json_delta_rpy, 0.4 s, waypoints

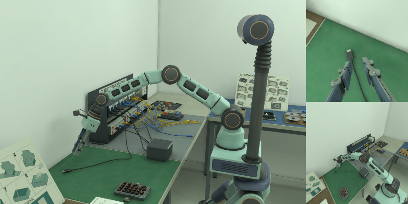R 732 281 898, 35 32 -88, 67 -74 0, 30. Base. Camera -61 1463 1536, 31 -91 -27, -94 -33 2

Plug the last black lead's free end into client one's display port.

{"arm": {"position": {"x": 11.7, "y": 44.6, "z": -32.4}, "rotation": {"roll": 1.0, "pitch": -0.9, "yaw": 4.0}}}
